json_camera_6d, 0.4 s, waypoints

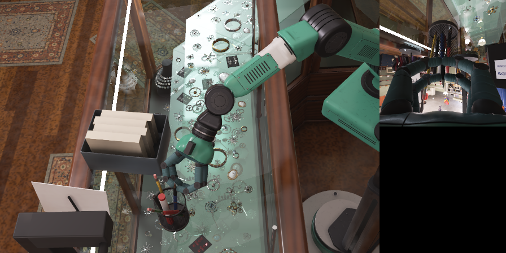R -31 159 1165, -41 90 17, 82 44 -37, 0, tips 18 -8 130, 18 6 130, -18 10 131, -18 -10 131. Camera 1139, -10 -58 -81
{"arm": {"position": [-0.031, 0.159, 1.165], "rotation": [0.408, 0.015, 0.913, 0.817, 0.440, -0.373], "gripper": 0.000, "thumb": [0.018, -0.008, 0.130], "index": [0.018, 0.006, 0.130], "middle": [-0.018, 0.010, 0.131], "ring": [-0.018, -0.010, 0.131]}}

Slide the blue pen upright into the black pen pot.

{"arm": {"position": [-0.030, 0.164, 1.170], "rotation": [0.408, 0.015, 0.913, 0.817, 0.439, -0.373], "gripper": 0.000, "thumb": [0.018, -0.006, 0.130], "index": [0.018, 0.004, 0.129], "middle": [-0.018, 0.005, 0.128], "ring": [-0.018, -0.005, 0.128]}}
